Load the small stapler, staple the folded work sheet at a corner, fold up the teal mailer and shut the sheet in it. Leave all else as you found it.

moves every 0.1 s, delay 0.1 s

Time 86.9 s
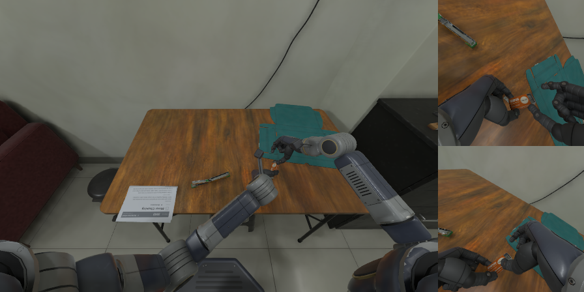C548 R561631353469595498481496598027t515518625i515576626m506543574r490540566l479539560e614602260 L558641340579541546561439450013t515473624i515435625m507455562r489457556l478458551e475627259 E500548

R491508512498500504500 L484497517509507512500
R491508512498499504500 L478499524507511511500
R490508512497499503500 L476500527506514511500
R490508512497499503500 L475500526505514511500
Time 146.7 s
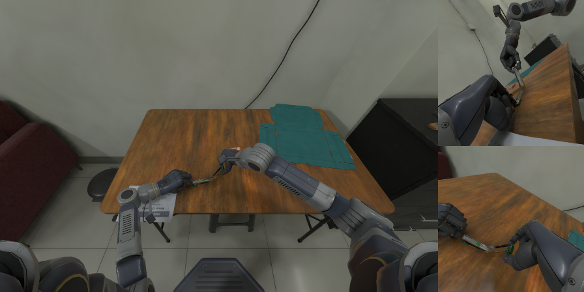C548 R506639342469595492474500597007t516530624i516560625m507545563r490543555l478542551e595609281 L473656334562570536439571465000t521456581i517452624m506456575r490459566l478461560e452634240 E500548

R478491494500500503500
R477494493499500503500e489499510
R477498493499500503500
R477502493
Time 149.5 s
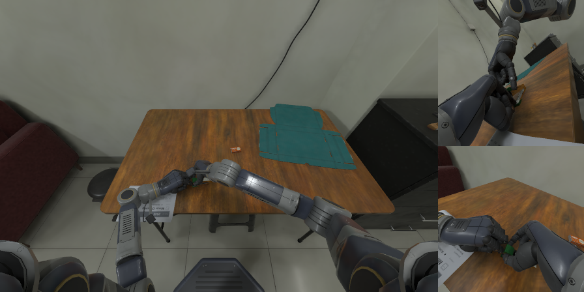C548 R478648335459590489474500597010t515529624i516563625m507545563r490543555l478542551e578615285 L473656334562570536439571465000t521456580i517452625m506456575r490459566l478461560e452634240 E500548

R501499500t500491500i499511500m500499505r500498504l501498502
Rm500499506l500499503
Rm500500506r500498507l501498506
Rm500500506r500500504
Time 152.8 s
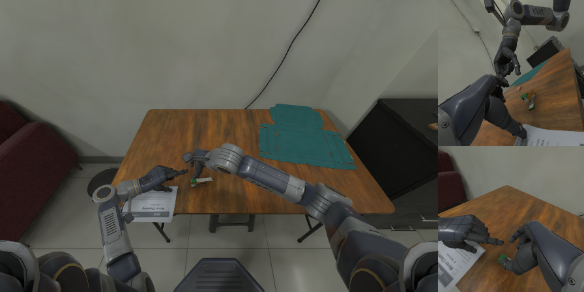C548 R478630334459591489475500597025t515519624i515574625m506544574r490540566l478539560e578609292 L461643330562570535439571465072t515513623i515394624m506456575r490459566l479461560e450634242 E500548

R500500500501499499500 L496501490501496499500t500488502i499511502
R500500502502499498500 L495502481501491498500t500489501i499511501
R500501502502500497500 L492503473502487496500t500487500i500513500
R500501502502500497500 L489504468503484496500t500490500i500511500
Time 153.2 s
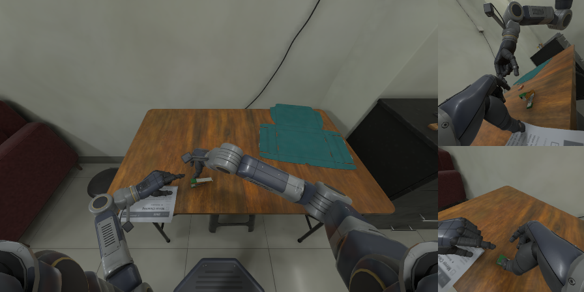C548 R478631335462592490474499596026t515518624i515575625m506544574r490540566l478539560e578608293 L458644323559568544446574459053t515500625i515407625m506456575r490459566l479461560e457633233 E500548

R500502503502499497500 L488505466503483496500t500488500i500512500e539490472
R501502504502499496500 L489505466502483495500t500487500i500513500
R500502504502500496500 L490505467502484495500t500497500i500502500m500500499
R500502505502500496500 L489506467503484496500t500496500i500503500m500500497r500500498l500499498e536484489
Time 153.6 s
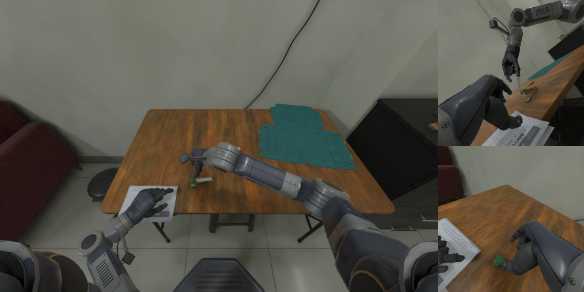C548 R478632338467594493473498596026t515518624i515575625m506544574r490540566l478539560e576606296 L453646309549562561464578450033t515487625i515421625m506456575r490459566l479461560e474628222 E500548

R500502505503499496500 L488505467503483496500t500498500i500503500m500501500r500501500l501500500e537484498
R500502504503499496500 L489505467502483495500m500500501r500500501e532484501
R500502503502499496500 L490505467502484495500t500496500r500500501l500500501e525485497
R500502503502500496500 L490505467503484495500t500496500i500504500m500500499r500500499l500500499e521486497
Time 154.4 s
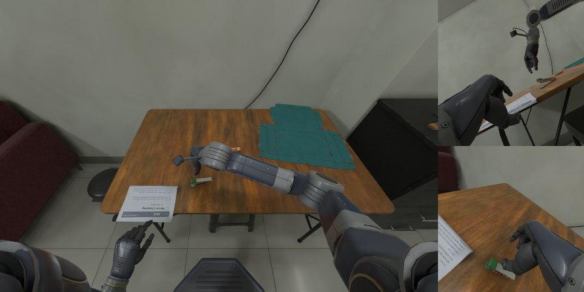C548 R478634342477597498470495595026t515518624i515575625m506544574r490540566l478539560e573603299 L443654287522552583499585447027t515483625i515424625m507456574r490460566l479461560e494617222 E500548

L499515511500499500500
hold
hold
hold
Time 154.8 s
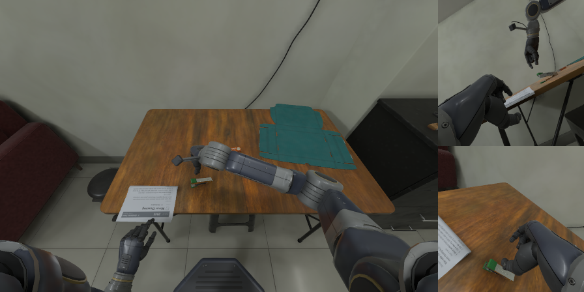C548 R478634342478598499470495595026t515518624i515575625m506544574r490540566l478539560e573603299 L442658290521552583500585447027t515483625i515424625m506457574r490460566l478461560e493618223 E500548

hold
R500500500 L500500508500501500500
L499499517
L499499520
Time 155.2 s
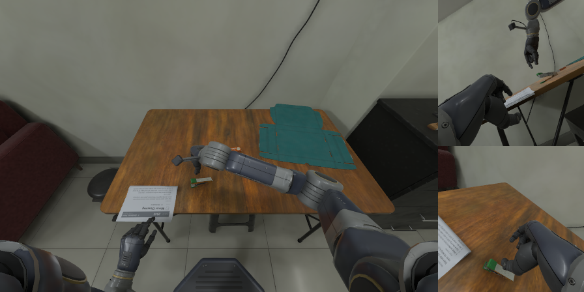C548 R478634342478598499470495595026t515518624i515575625m506544574r490540566l478539560e573603299 L442658294522552583500585447027t515483625i515424625m506457574r490460566l478461560e492619223 E500548

L499499518500501500500
L500499510
hold
hold
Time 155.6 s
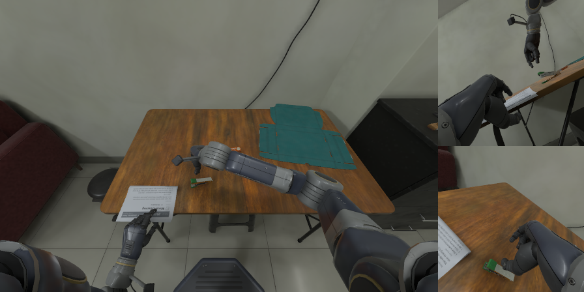C548 R478634342478598499470495595026t515518624i515575625m506544574r490540566l478539560e573603299 L442658299522552582499585447027t515483625i515424625m506457574r490460566l478461560e491620223 E500548

L500500499
Lt500495500i500504500
Li500505500
Lt500495500i500505500
Lt500495500i500505500
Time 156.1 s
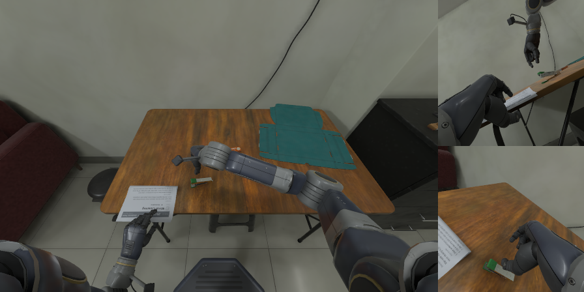C548 R478634342478598499470495595026t515518624i515575625m506544574r490540566l478539560e573603299 L442658299522552582499585447021t515478625i515428625m506457574r490460566l478461560e491620223 E500548

Lt500495500i500505500
Lt500495500i500505500
Lt500495500i500505500
Lt500495500i500505500
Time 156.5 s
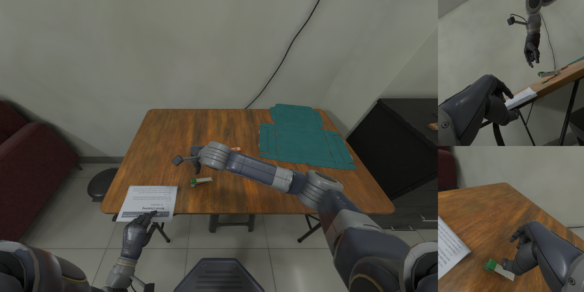C548 R478634342478598499470495595026t515518624i515575625m506544574r490540566l478539560e573603299 L442658299522552582499585447013t515473625i515433626m506457574r490460566l478461560e491620223 E500548

Lt500495500i500506500
Lt499495500i500506500
Lt500495500i501506500
Lt500495500i501506500
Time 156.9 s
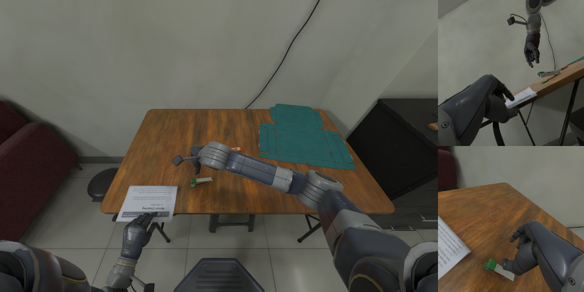C548 R478634342478598499470495595026t515518624i515575625m506544574r490540566l478539560e573603299 L442658299522552582499585447004t515467625i515440626m506457574r490460566l478461560e491620223 E500548

Lt500495500i501506500
Lt500495500i500506500
Lt500495500i501506499
Lt500494500i501506499
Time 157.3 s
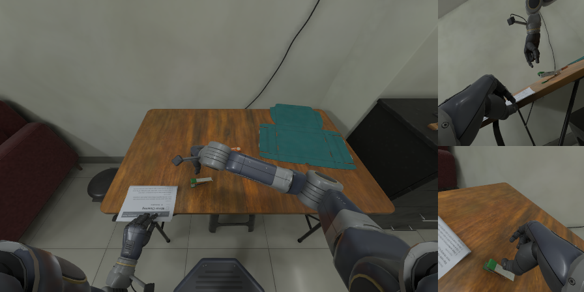C548 R478634342478598499470495595026t515518624i515575625m506544574r490540566l478539560e573603299 L442658299522552582499585447000t515461625i516446626m506457574r490460566l478461560e491620223 E500548

Lt500493499i501506498
Lt500492499
Lt500495498i500505498
Lt501491497i502510497m500500498r500500498l501500498
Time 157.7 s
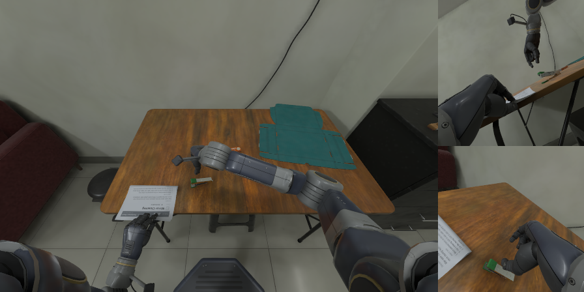C548 R478634342478598499470495595026t515518624i515575625m506544574r490540566l478539560e573603299 L442658299522552583499585447000t515459626i516445626m506457574r490460566l478461560e491620223 E500548

Lt502487495i503515495m500500497r500500497l501500497
Lt502485495i503515495m500500497
Lm500500497r500500497l501500497
Lm500500497r500500497
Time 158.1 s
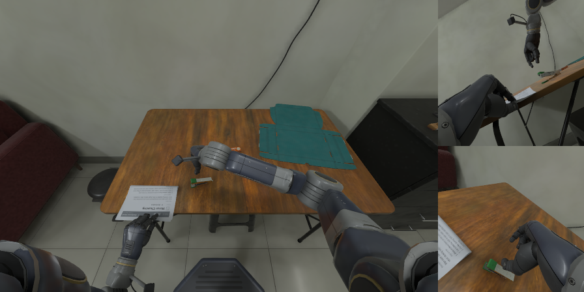C548 R478634342478598499470495595026t515518624i515575625m506544574r490540566l478539560e573603299 L442658299522552583499585447000t516460626i518447626m506457571r490460563l479461557e491620223 E500548

Li501515494m500500497l501500498
Lm500500497r500500497l500500498
Lm500500497l500500498
Lm500500497r500499497l500500498
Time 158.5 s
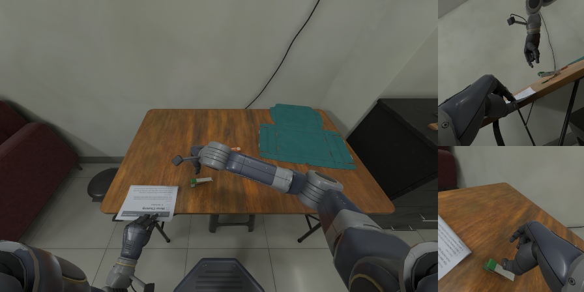C548 R478634342478598499470495595026t515518624i515575625m506544574r490540566l478539560e573603299 L442658299522552583499585447000t516460625i518447626m506456568r490460560l479461554e491620223 E500548

Lm500500497l500499498
L500498499m500500497r500499498
L500491499m500499498l500499499
L500485499r499499499l500499499
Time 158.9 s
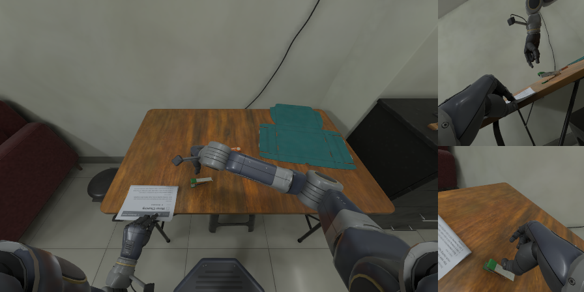C548 R478634342478598499470495595026t515518624i515575625m506544574r490540566l478539560e573603299 L442656299522552582499585447000t516460625i518446626m506456564r490459557l479460552e491620223 E500548

L500485505498500500500m500499499
L501488513496499500500r500499499l500499499
L504493520496497500500r500499499
L508498524497494500500
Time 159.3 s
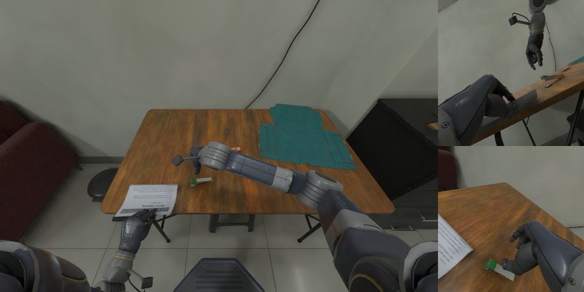C548 R478634342478598499470495595026t515518624i515575625m506544574r490540566l478539560e573603299 L443651304521556580500582443000t516460625i518446626m506455563r490458556l478458551e494618222 E500548

L513501526499491500500r500499499
L517502527501488500500
L518502527502487501500
L518503526502487501500
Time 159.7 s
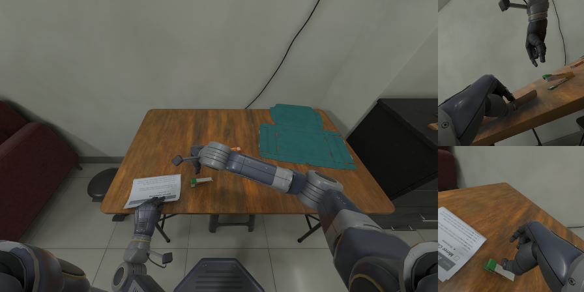C548 R478634342478598499470495595026t515518624i515575625m506544574r490540566l478539560e573603299 L449652316507556582509582443000t516460625i518446626m506455563r490457556l478458551e501612224 E500548

L516503523502488500500
L514502518501490500500
L508501510501494500500
hold
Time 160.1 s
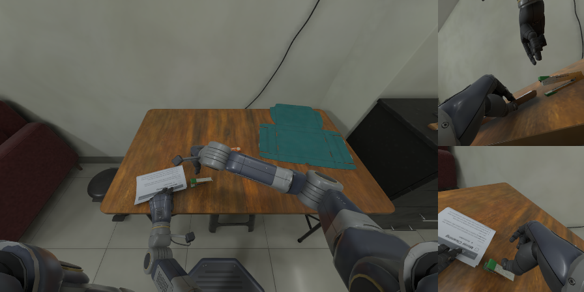C548 R478634342478598499470495595026t515518624i515575625m506544574r490540566l478539560e572603299 L454653325495555584517583447000t516460625i518446626m506455563r490457556l478458551e508606229 E500548

L500499499500500500500
hold
hold
L503500501500501500500
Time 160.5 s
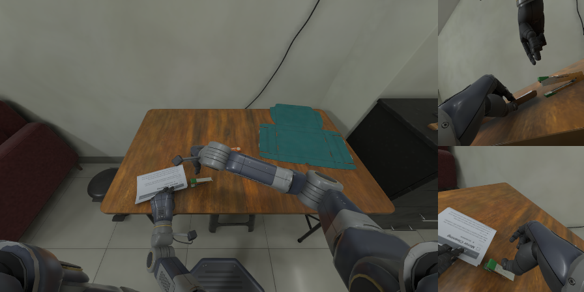C548 R478634342478598499470495595026t515518624i515575625m506544574r490540566l478539560e573603299 L454653325495555584517583447000t516460625i518446626m506455563r490457556l478458551e508606229 E500548

L507500503500502500500
L510500504
L510499503
L510499502
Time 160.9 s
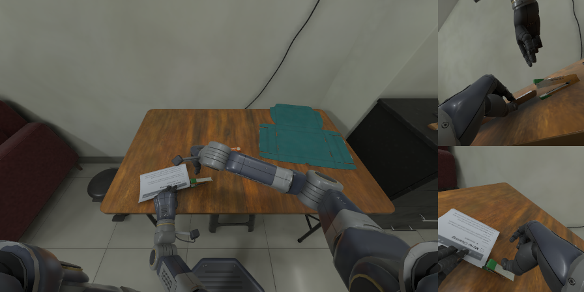C548 R478634342478598499470495595026t515518624i515575625m506544574r490540566l478539560e573603299 L458653326496555584516583446000t516460625i518446626m506455563r490457556l478458551e508606229 E500548

L510500502
L510500502
L509499502
L506499501
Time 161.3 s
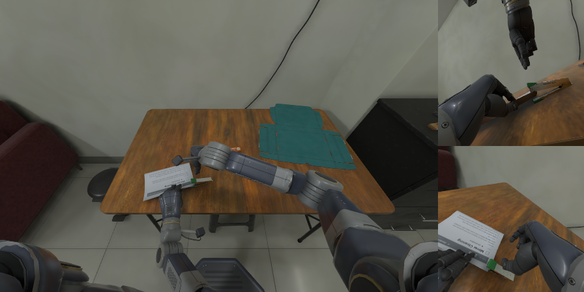C548 R478634342478598499470495595026t515518624i515575625m506544574r490540566l478539560e572603299 L463653328496555584516583446000t516460625i518446626m506455563r490457556l478458551e510603229 E500548

hold
hold
hold
R498508498
R495518497500501500500e497505497
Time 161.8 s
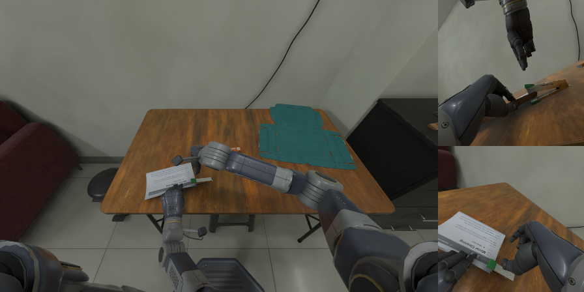C548 R478635342478598499470495595026t515518624i515575625m506544574r490540566l478539560e572603299 L463653328496555584516583446000t516460625i518446626m506455563r490457556l478458551e511603230 E500548

R494521498
R495519498500501500500
R496514498
R498509498
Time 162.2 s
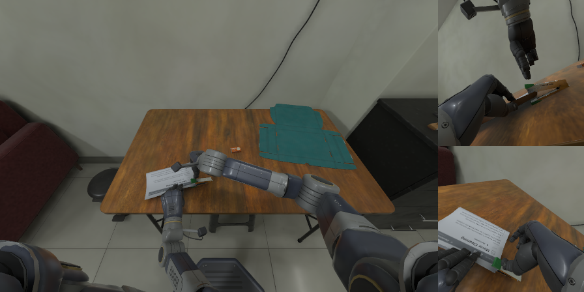C548 R476643341478598499472495596026t515518624i515575625m506544574r490540566l478539560e571606298 L463653328496555584516583446000t516460625i518446626m506455563r490457556l478458551e511603229 E500548

R498508498
R497513498
R495525498t500500501e496506495
R494534498e495509493
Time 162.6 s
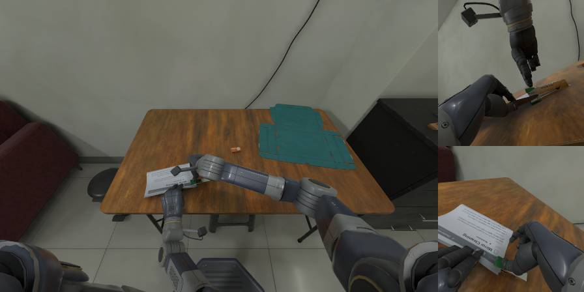C548 R475649341478598499472495596026t515518624i515575625m506544574r490540566l478539560e569608296 L463653328496555584516583446000t516460625i518446626m506455563r490457556l478458551e510603230 E500548

R497528498e496508494
R499527497t502501501
hold
hold
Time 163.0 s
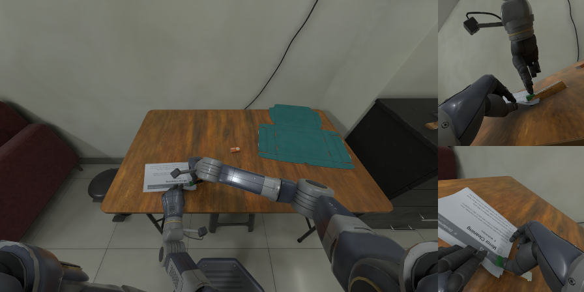C548 R473651342477597497471496596025t514520623i515575625m506544574r490540566l478539560e568608298 L463653329497554584516583447000t516460626i518447626m506455563r490457556l478458551e509603232 E500548

R499526499502501499500t502498502
Rt501498503
Rt501497503
R498526499
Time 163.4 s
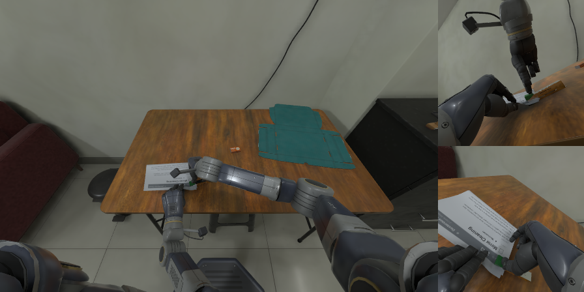C548 R473651342478598497471496596024t516520623i515575625m506544574r490540566l478539560e567608298 L463654329497555584516583446000t516460626i518447626m506455563r490457556l478458551e509603231 E500548

R498528499t500496502
R499529499t500495502
hold
Rt499495502
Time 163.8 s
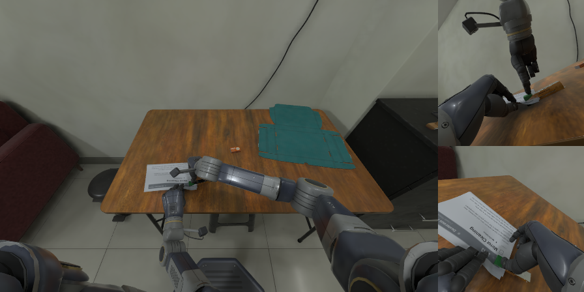C548 R473651342478597497471496596025t517520624i515575625m506544574r490540566l478539560e567608298 L464654329497555584516583446000t516460626i518447626m506455563r490457556l478458551e509603231 E500548

Rt498495502
Rt497494502
Rt495494502
Rt494493501
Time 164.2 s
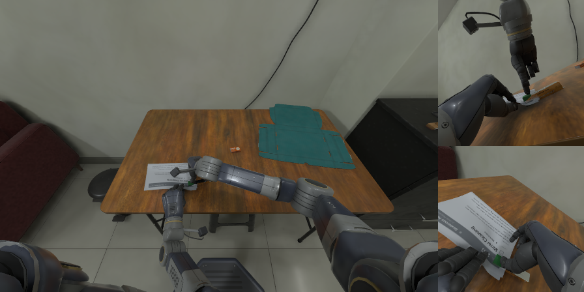C548 R473651342477597497471496596024t519520625i515575625m506544574r490540566l478539560e567608298 L464654329497555584516583446000t516461626i518447626m506455563r490457556l478458551e509603231 E500548

R501522498t493493501
R502506498t492492501
R504491500
R505480501t492493500e507495503
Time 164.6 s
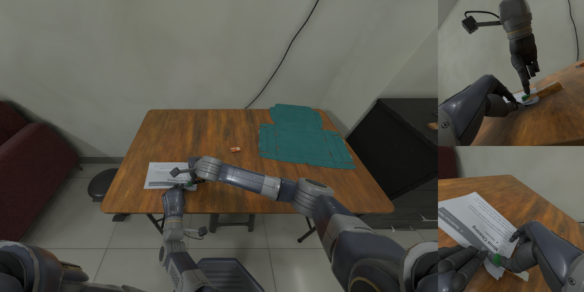C548 R474650341479598496471497596026t518519625i515575625m506544574r490540566l478539560e568608297 L463653329497555584516583446000t516460626i518447626m506455563r490457556l478458551e510603230 E500548

R508473500e508490505 Le501498504
R511466501t498499499e509488506
R510467502t503504499e507488507
R505481501t504505499
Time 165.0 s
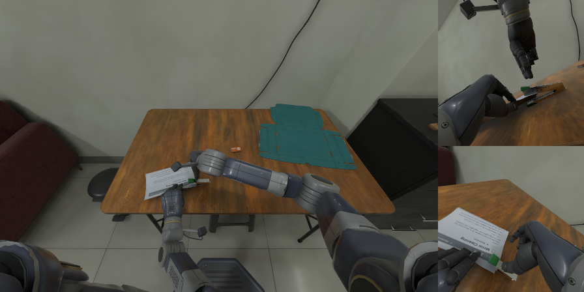C548 R478637342478598499472495596032t510513625i515575625m506544574r490540566l478539560e572603299 L463653328496555584516583446000t516460626i518447626m506455563r490457556l478458551e511602230 E500548

Rt504505499
hold
hold
L492500497
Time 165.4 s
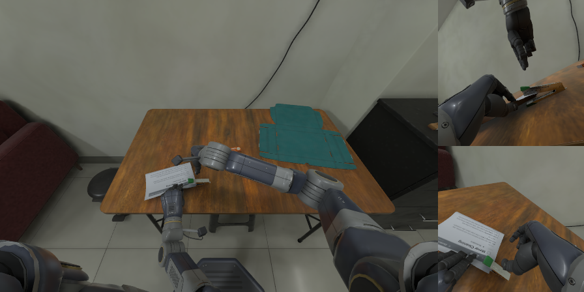C548 R479634342478598499472495596026t514518624i515575625m506544574r490540566l478539560e573602300 L463653328496555584516583446000t516460626i518447626m506455563r490457556l478458551e511602230 E500548

L484501494
L481500493
L481500494
L481500494
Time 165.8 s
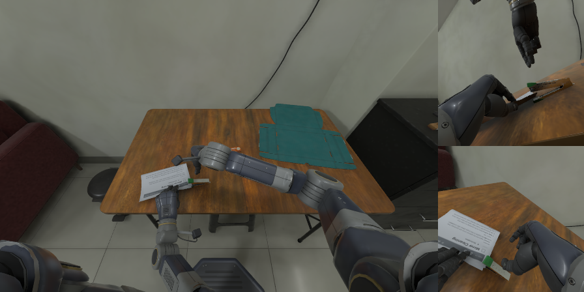C548 R479634342478598499472495596026t514518624i515575625m506544574r490540566l478539560e573602300 L457653326496555584516583446000t516460626i518447626m506455563r490457556l478458551e508606230 E500548

L483500494
L490500496
L496500498
hold
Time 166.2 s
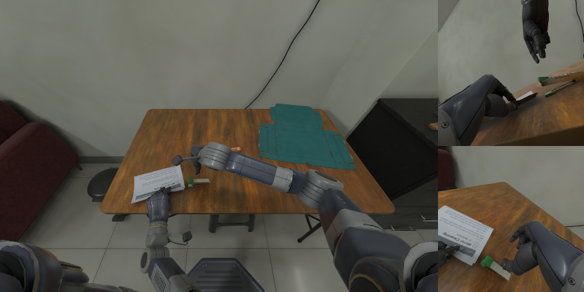C548 R479634342478598499472495596026t514518624i515575625m506544574r490540566l478539560e573602300 L451653324497555584516583446000t516460626i518447626m506455563r490457556l478458551e506608229 E500548

hold
L494499488500505500500
L487497476499510500500
L484496471499512500500
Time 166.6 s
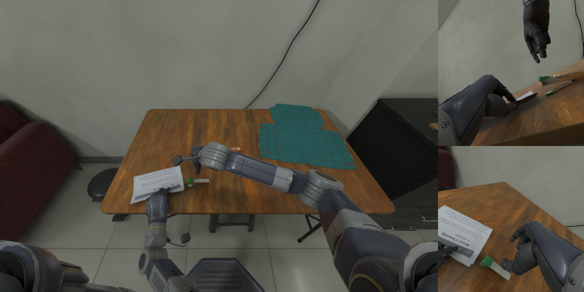C548 R479634342478598499472495596026t514518624i515575625m506544574r490540566l478539560e572602299 L449653320501555583513583445000t516460626i518447626m506455563r490457556l478458551e502611226 E500548

L484496471499512499500
L485496472499512499500
L486497472499512500500
L490499473501508500500
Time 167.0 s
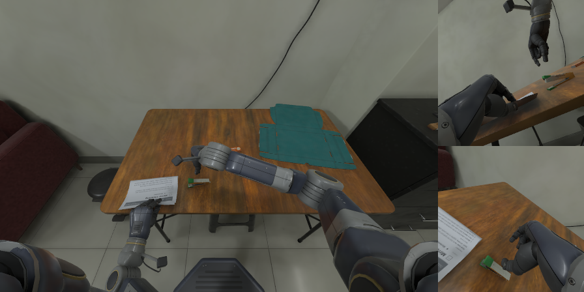C548 R479634342478598499472495596026t514518624i515575625m506544574r490540566l478539560e573602300 L443651308516556581503582442000t516460626i518447626m506455563r490457556l478458551e494617222 E500548

L495501476504504500500
L498506482504502500500
L500510487503501500500
L501514494502500500500
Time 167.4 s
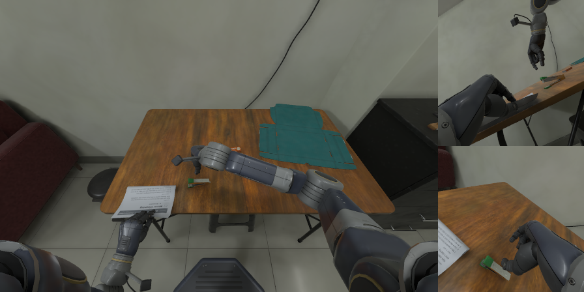C548 R479634342478598499472495596026t514518624i515575625m506544574r490540566l478539560e573602300 L441652299521553582500584446000t516460626i518447626m506455563r490457556l478458551e492619223 E500548

L500515499
L500510500
hold
R500499499
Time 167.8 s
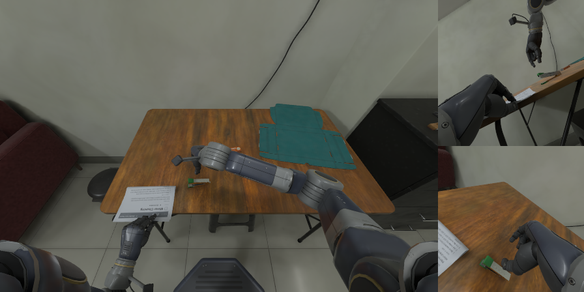C548 R479634342478598499472495596026t514518624i515575625m506544574r490540566l478539560e573602300 L441657298521552583500585447000t516460626i518447626m506455563r490457556l478458551e491620223 E500548

hold
Lt501485495i501514495
Lt500493497i500506498m500500503r500501502l500501501
Lt500509499i499490500m500501506r500501504l501502505
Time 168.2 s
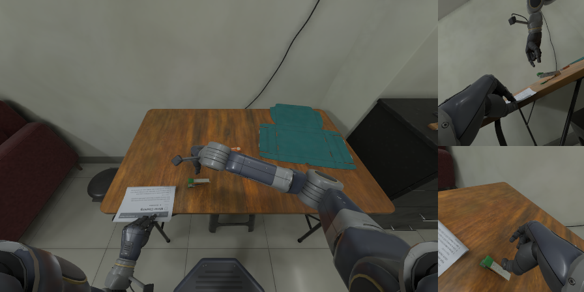C548 R479634342478598499472495596026t514518624i515575625m506544574r490540566l478539560e573602300 L441657298521552583500585447000t515461626i517447626m506455563r490457556l478458551e491620223 E500548

Lt500518499i498480500m500503509r500502508
Lt500521499i498477500m500501508r500501505l501501507
Lt500514499i499486499m500501504
Lt500506500m500500502r500500502
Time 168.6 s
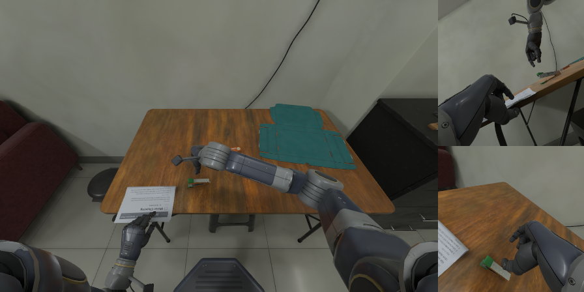C548 R479634342478598499472495596026t514518624i515575625m506544574r490540566l478539560e573602300 L441657298521552583500585447020t515478624i515427626m506457572r490459563l479461557e491620223 E500548

Lt500501500m500499502
Lr500500502
Lm500499501r500500502
hold
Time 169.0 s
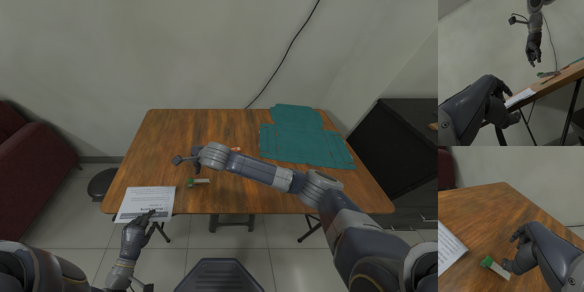C548 R479634342478598499472495596026t514518624i515575625m506544574r490540566l478539560e573602300 L441657298521552583500585447025t515481624i515425625m506456574r490460565l479461559e491620223 E500548

hold
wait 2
L500500487
L500498476
L500489477498500500500
